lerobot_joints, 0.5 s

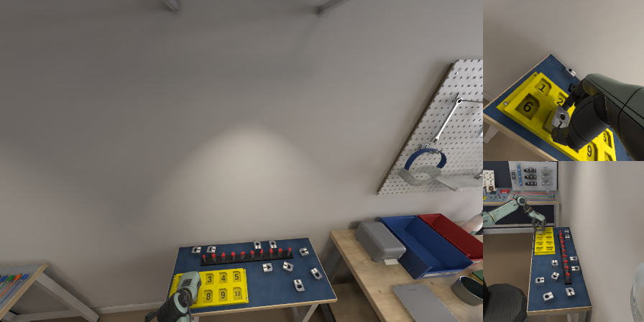R joints -39 -10 114 -26 -77 37, 441 191 39, 0 -8 -100, 100 1 0, 23, tips 20 27 148, 20 86 150, 8 54 76, -14 51 67. Torso joints 788. Base. Head -5 31. Camera 120 -7 921, 85 -7 -52, -8 -100 0
{"j1.pos": -38.5, "j2.pos": -10.4, "j3.pos": 114.1, "j4.pos": -25.8, "j5.pos": -76.5, "j6.pos": 36.6, "grip.pos": 20, "thumb_x.pos": 19.7, "thumb_y.pos": 27.5, "thumb_z.pos": 148.4, "index_x.pos": 20.2, "index_y.pos": 85.9, "index_z.pos": 149.7, "middle_x.pos": 8.0, "middle_y.pos": 54.0, "middle_z.pos": 76.0, "ring_x.pos": -13.5, "ring_y.pos": 51.2, "ring_z.pos": 67.3, "t1.pos": 787.8, "forward.pos": 0.0, "left.pos": 0.0, "turn_left.pos": 0.0, "pan.pos": -4.5, "tilt.pos": 31.4}

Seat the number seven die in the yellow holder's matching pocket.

{"j1.pos": -39.2, "j2.pos": -10.4, "j3.pos": 112.0, "j4.pos": -27.1, "j5.pos": -75.9, "j6.pos": 39.0, "grip.pos": 7, "thumb_x.pos": 21.8, "thumb_y.pos": 54.9, "thumb_z.pos": 140.5, "index_x.pos": 24.2, "index_y.pos": 57.9, "index_z.pos": 141.7, "middle_x.pos": 8.1, "middle_y.pos": 53.3, "middle_z.pos": 76.5, "ring_x.pos": -13.5, "ring_y.pos": 51.3, "ring_z.pos": 67.2, "t1.pos": 787.9, "forward.pos": 0.0, "left.pos": 0.0, "turn_left.pos": 0.0, "pan.pos": -4.5, "tilt.pos": 31.5}
